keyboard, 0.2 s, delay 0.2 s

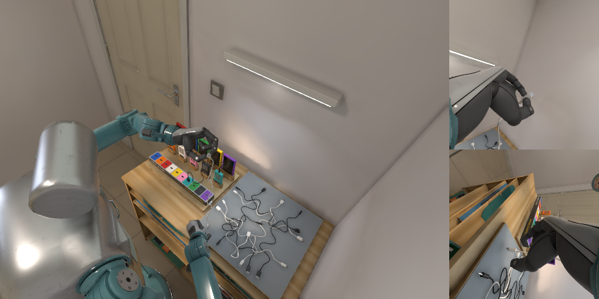R -2 953 451, 48 77 42, -66 0 75, 32, tips 15 14 124, 15 79 126, 6 44 75. L 6 500 456, 58 27 -77, -78 45 -43, 1, tips 19 -34 107, 19 -55 108, 6 -46 62. Base. Camera 1843, 6 71 70, 100 -9 0

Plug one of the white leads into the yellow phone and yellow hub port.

L> d5 r1 s1 q7 x1 thumb 0 1 1 index 0 -1 0
